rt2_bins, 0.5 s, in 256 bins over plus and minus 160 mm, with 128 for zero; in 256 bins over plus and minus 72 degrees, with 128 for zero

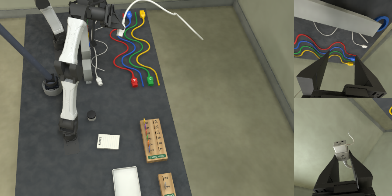R 369 -5 395, 95 -3 -32, -20 72 -66, 33. L 279 342 199, 25 6 -97, 1 100 7, 75. Camera 172 -1007 1379, 19 52 -83, 97 -23 8

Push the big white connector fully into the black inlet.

0 128 127 132 131 127 128 176 128 128 128 128 128 128 0
